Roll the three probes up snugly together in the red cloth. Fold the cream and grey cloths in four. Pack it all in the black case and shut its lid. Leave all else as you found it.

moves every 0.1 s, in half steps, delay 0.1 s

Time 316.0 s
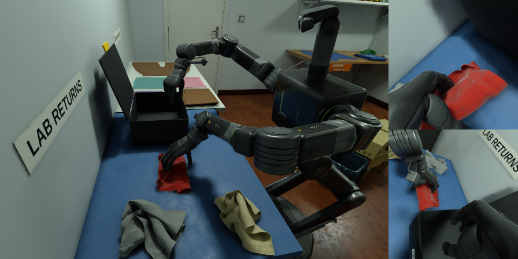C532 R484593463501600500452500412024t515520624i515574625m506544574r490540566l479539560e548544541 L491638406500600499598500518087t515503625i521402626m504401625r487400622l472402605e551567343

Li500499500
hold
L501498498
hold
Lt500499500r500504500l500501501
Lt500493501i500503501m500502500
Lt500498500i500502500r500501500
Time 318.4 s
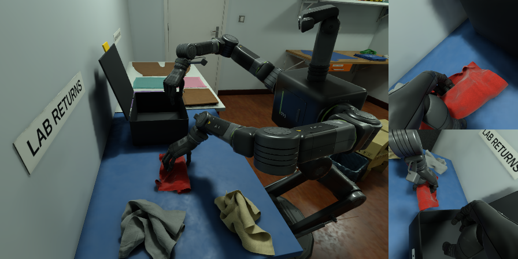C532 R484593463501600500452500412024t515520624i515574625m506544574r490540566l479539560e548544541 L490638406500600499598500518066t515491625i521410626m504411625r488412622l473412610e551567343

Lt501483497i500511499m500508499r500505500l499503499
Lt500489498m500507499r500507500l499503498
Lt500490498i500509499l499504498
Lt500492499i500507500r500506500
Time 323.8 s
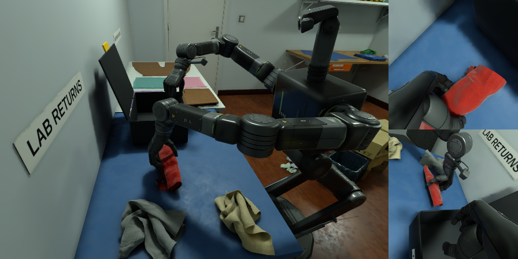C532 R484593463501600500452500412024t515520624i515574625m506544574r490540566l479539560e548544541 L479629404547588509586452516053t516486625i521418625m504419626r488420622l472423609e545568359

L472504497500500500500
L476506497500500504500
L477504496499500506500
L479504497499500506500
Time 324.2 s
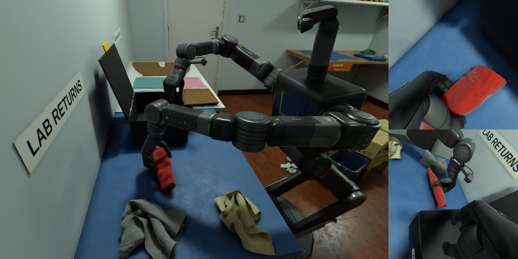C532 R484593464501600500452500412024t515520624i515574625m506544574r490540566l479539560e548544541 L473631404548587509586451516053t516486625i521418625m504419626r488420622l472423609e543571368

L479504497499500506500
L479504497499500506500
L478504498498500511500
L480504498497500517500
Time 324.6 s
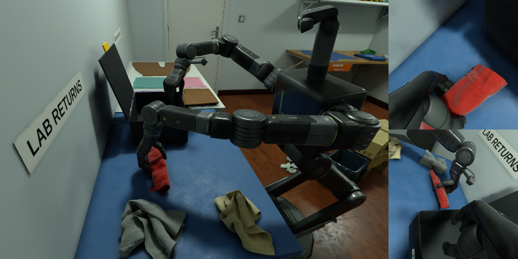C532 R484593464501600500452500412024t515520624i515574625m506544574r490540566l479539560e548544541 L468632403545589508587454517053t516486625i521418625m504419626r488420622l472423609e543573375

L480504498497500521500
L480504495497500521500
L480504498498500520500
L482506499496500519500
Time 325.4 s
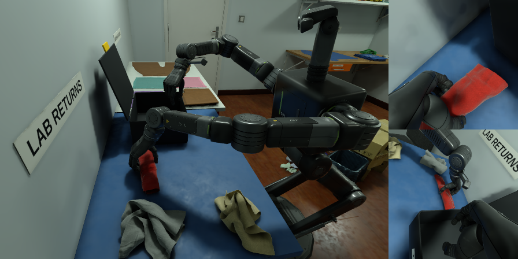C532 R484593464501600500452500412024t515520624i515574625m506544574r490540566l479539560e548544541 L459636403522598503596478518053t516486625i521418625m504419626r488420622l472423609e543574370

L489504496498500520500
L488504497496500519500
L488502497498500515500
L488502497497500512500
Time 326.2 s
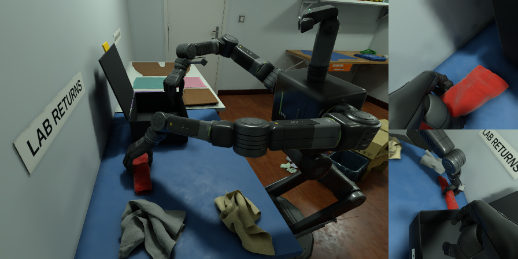C532 R484593464501600500452500412024t515520624i515574625m506544574r490540566l479539560e548544541 L453637402503600500598497519053t516487625i521418625m504419626r488420622l472423609e544574366

L495500497
hold
hold
hold
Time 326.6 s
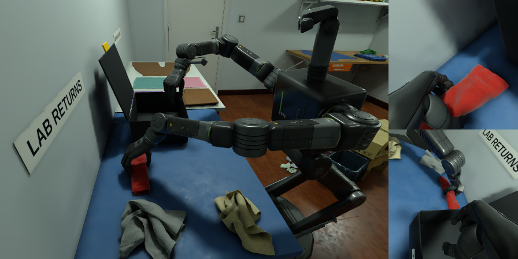C532 R484593464501600500452500412024t515520624i515574625m506544574r490540566l479539560e548544541 L451638401500600499598500519053t516487625i521418625m504419625r488420622l472423609e543575367

Lt500480497m500507499
Lt500488498i500507499m500504499r500501500l500498500
Lt499500500i500501500m500499500r500496500l500493500
Lt499503500i500498500m500497500r500495500l501495500
Lt499503500l501496500
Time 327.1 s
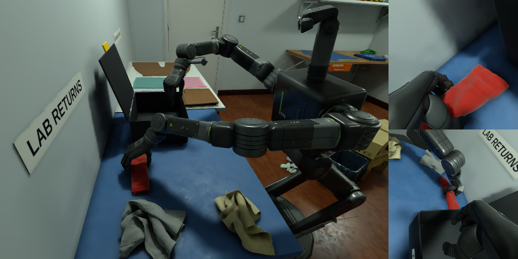C532 R484593463501600500452500412024t515520624i515574625m506544574r490540566l479539560e548544541 L451638401500600499598500519054t516488624i521418625m504419625r488420622l472420609e543575367

Li500498500l500497500
Lt500504500i500496500m500496500r500496500l500497500
hold
hold
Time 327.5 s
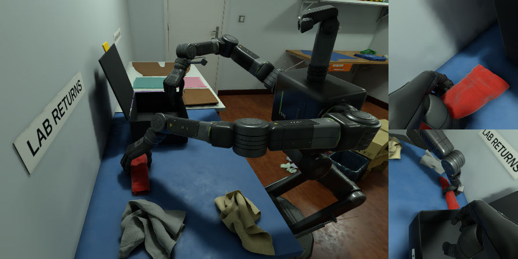C532 R484593463501600500452500412024t515520624i515574625m506544574r490540566l479539560e548544541 L451638401500600499598500519062t515492625i521414625m504415625r488414622l473414609e543575367

L501498498
Lt500504500i500496500m500496500r500497500l500494499
hold
hold
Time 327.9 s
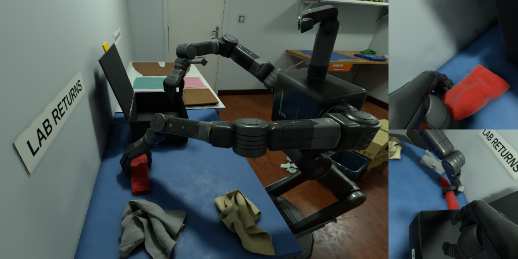C532 R484593464501600500452500412024t515520624i515574625m506544574r490540566l479539560e548544541 L451638401500600499598500519069t515495625i521411625m504411625r488411622l473409609e543575367

Lr500499500
L504492500t500502500i500498500m500498500r500497500l500498499
L504482498t500502500
L504472498t500504500i500497500m500496500r500496500l499497499
L504468498t500503500
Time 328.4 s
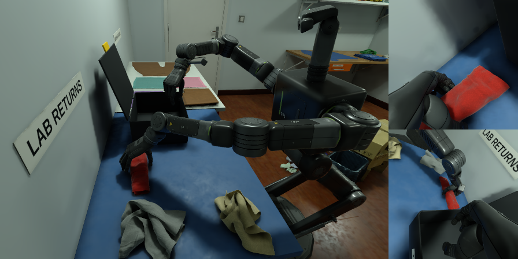C532 R484593464501600500452500412024t515520624i515574625m506544574r490540566l479539560e548544541 L451636401500600499598500519075t515498625i521408625m503408625r487407622l473408608e543574367

L503468499t500504500i500496500m501496500r500496500l499495498
L501468498
L511462490501500498500t500503500i500497500m500497500r500497500l500497499
L525448473501500494500i500498500
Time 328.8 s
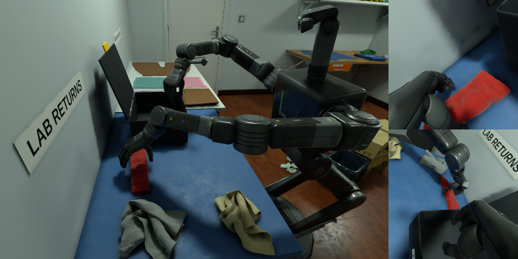C532 R484593464501600500452500412024t515520624i515574625m506544574r490540566l479539560e548544541 L451630401500600499598500519084t515503625i521404625m504404625r487403622l472403606e544572366

L536436459503500490500t500502500i500497500m500497500r500498500l500497499
L542434453503500488500i500498500r500498500
L547440451504498486500t500501500
L557452450504494486500e523464442
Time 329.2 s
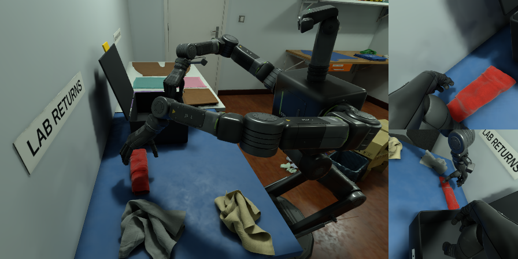C532 R484593463501600500452500412024t515520624i515574625m506544574r490540566l479539560e548544541 L458619394507600501598493519090t515505625i521400625m504401625r487400622l472401605e546565356

L567462447504490486500e529464436
L569466446503486488500
L568466445503486488500
L568466445504486486500
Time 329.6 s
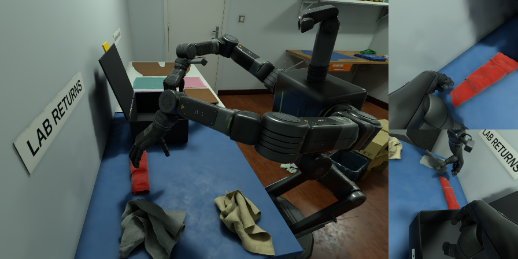C532 R484593463501600500452500412024t515520624i515574625m506544574r490540566l479539560e548544541 L471612384515599504595485526090t515506624i521400625m504401625r487400622l472400605e551558344

L568466445504488486500
L569466446504488486500
L556472457503490490500
L530484476
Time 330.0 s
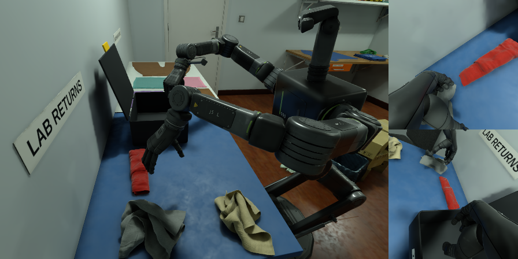C532 R484593463501600500452500412024t515520624i515574625m506544574r490540566l479539560e548545541 L484605374523597508591476533090t515506624i521400625m504401625r487400622l472400605e559555332

hold
L502500501499500497500
hold
L503498499
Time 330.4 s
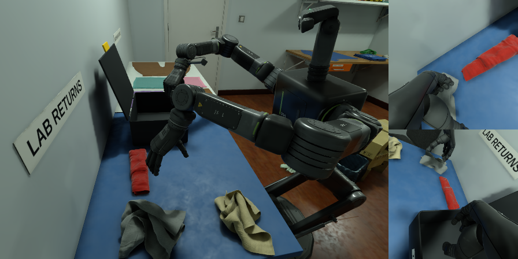C532 R484593463501600500452500412024t515520624i515574625m506544574r490540566l479539560e548545541 L486604372524597509590474534090t515506624i521400625m504401625r487400622l472400605e561554329

hold
B496506500
B490518500
B483531500
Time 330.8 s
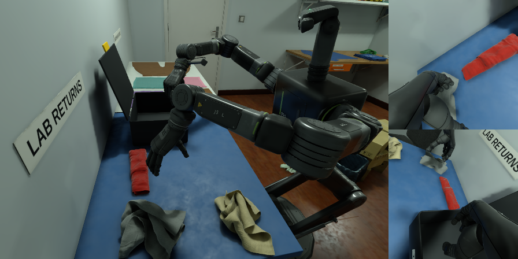C532 R484594463501600499452500412024t515520624i515574625m506544574r490540566l479539560e549544540 L486605372525596508590474535090t515506624i521400625m504401625r487400622l472400605e562554329

B478542500
B473550501
B470555501
B468556500
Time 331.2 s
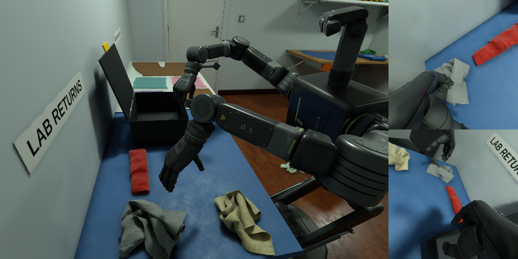C532 R498593446500600500452500412024t515520624i515574625m506544574r490540566l479539560e560544526 L500604355524597509590474535090t515506624i521400625m504401625r487400622l472400605e573554314

B470554500
B473549500
B477541500
B483530501
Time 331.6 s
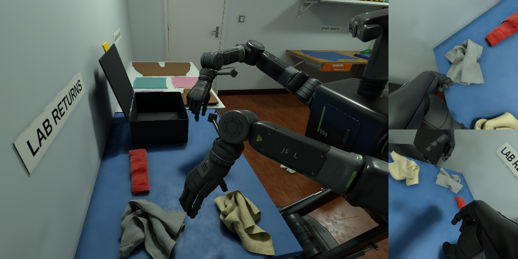C532 R513593428501600500452500413024t515520624i515574625m506544574r490540566l479539560e577544507 L515604336525597509590474534090t515506624i521400625m504401625r487400622l472400605e590554294

B489519501
hold
hold
hold
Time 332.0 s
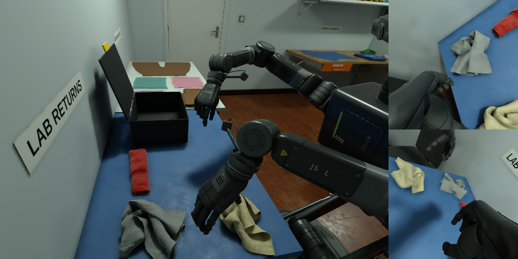C532 R518594421501600500452501412024t515520624i515574625m506544574r490540566l479539560e583545498 L520605330525596509590474534090t515506624i521400625m504401625r487400622l472400605e596554287

hold
hold
hold
hold
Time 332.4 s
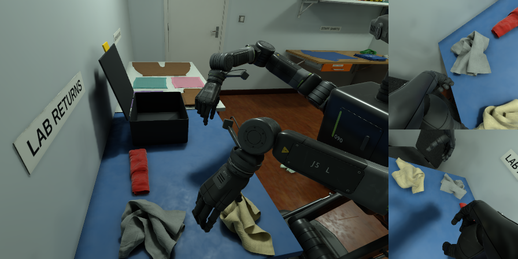C532 R519593421501600500452500412024t515520624i515574625m506544574r490540566l479539560e583544499 L521604330524597509590474535090t515506624i521400625m504401625r487400622l472400605e596554287

hold
hold
hold
Lt500501500i498499500m500512499r500505500l500501500
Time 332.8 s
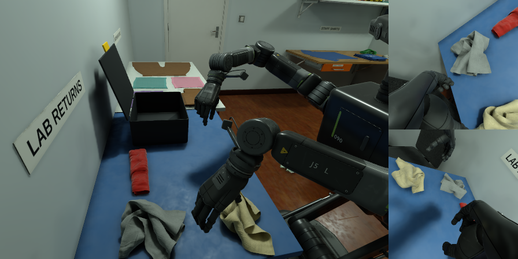C532 R518593421501600500452500412024t515520624i515574625m506544574r490540566l479539560e583544499 L521604330525597509590474535090t515506624i521400625m504401625r487400622l472400605e596554287

Lt500504499i496496499m500534489r500526496l501514505
Lt500505499i495495499m501549467r501550477l505542500
Lt500505499i496496499m502540455r503550453l508558476
Li498498499m502519464r502529452l505543453
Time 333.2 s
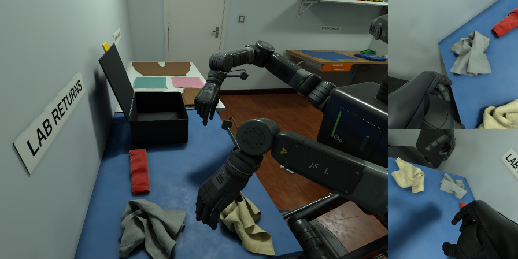C532 R518593421501600500452500412024t515520624i515574625m506544574r490540566l479539560e583544499 L521604330525597509590474535075t515510624i517395624m505446602r488443608l475432609e596554287

Lr502508470l502515460
Lm500501494l499499479
Lr500500498l500498495
Lr500500499l501500497
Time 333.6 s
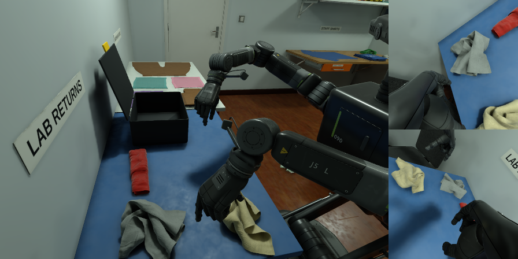C532 R518593421501600500452500412024t515520624i515574625m506544574r490540566l479539560e583544499 L521604330525597509590474535072t515512623i515394624m506456575r490460567l478461562e596554287

R506500494 L506500501t500497501i500503501m500500499r500500499
R511506490503498499500 L515504506501502498500
R516510484504498498500 L522508511502502497500t500496501i499506502l500500499
R519512483505498499500 L523508512503502495500t500499500i500506501
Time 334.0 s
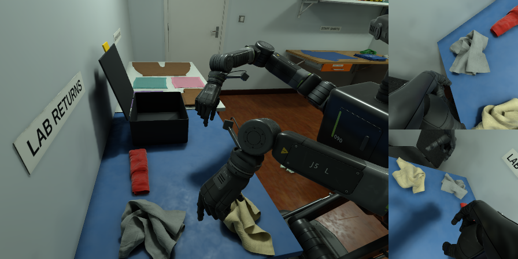C532 R519594420501600501452501412024t515520624i515574625m506544574r490540566l479539560e582544499 L522605331525596509590473534068t515509624i515397624m506456574r490460566l479461560e596554287

R519510483505498499500 L523508512503502495500t500494502i500510502m500500499r500500499l500500499
R519510483 L523508512500502496500t500498500i500501500m501500500
R517510482504498498500 L525508513500502496500t500495500i500503499m500500501
R517510482504498498500 L523508512502504497500i500502499m500500501
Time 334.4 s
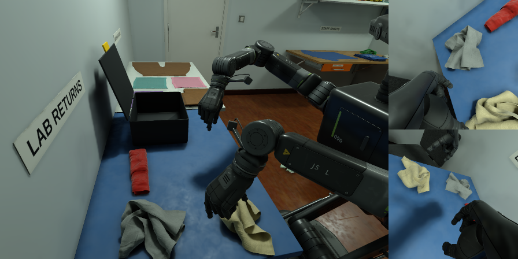C532 R523597418502600504453504412024t515520624i515574625m506544574r490540566l479539560e582544497 L526607334528595509590470533060t515505625i515404626m507456574r490460566l479461559e597555286

R517510482504498498500 L523508512502504497500t500493500i500503500r500500501
R519510483505498499500 L523508512502502497500t500496500i500505500
R519510483 L524508514503502495500t500492500i500505500
R519510483505498499500 L523508512503502495500t500496500i500504500
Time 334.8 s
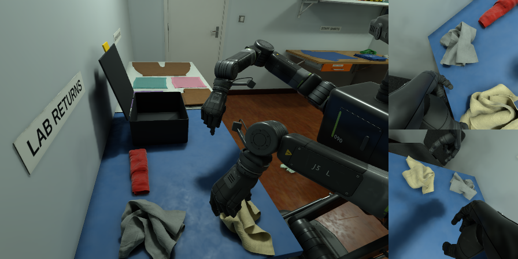C532 R526599415504600507455508411024t515520624i515574625m506544574r490540566l479539560e580543496 L531609336531595510589467531051t515498625i515410626m506456575r490460566l479461559e597556285

R517512482504498498500 L523508512500502496500t500492500i500505500
R517512482504498498500 L523508512500502496500t500496500i500505500
R517512482503498499500e492494486 L525508513502502497500t500492500i500505500
R519510483505498499500e493490484 L523508512503504495500t500497500i500505500
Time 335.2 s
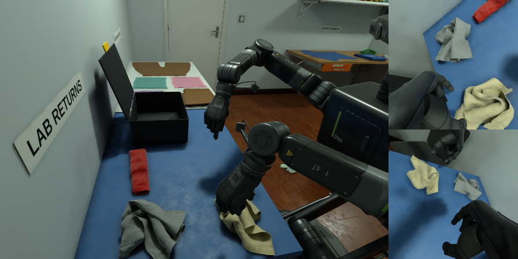C532 R529602412505599509456511411024t515520624i515574625m506544574r490540566l479539560e579542494 L535611339534593510589464529040t515491625i515416625m506456575r490460566l479461559e597556285

R519510483505498499500e493490484 L523508512t500493500i500505500e499498502
R519510483504498498500e492494486 L522508513500502496500t500498500i500505500
R516510484504496498500 L522506513502502497500t500493500i500505500
R519510483 L525508513503502495500t500492500i500505500
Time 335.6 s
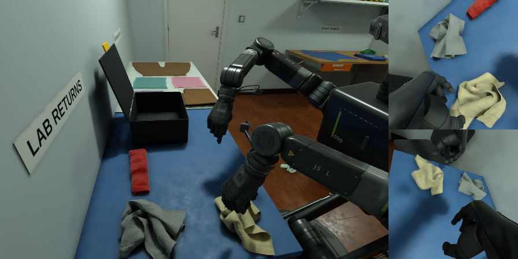C532 R532604409506599512457514411024t515520624i515574625m506544574r490540566l479539560e578540491 L539613342537592511588462527031t515485625i515422625m506456575r490460566l479461559e598556284

R519512483505498499500 L523510512503502495500t500489500i500509500
R517512482 L523510512502502497500t500496500i500505500
R514508485503498499500 L520506510502502497500t500496500i500505500
L511502504501502498500t500496499i500504499m500500499r500500499
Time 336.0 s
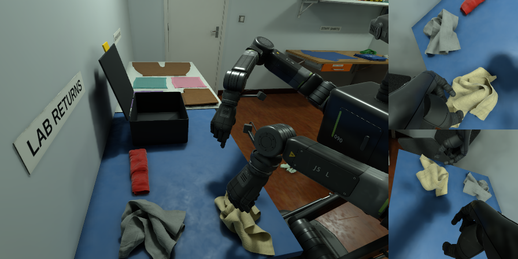C532 R535607406507599515459517410024t515520624i515574625m506544574r490540566l479539560e577539488 L543615345540591512588459525019t515476625i515429626m506456575r490460566l479461559e598557284

Lt501489498i501511498m500500497r500500498l500500498
R503498499 L503498499t500498500i500502500m500500499r499500500l500500501
Lt500493499i500507499m500500499r500500499l500500499
Lt499505501i499496501m500500502r500500501l500500501
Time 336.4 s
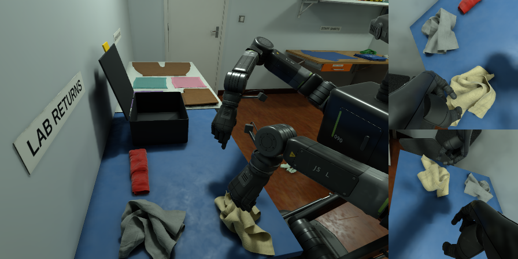C532 R535607405507599515459517410024t515520624i515574625m506544574r490540566l479539560e576539488 L544615345541591511587458524009t515470624i516436625m506456573r490460565l479461559e598558284

hold
hold
R502498497
hold
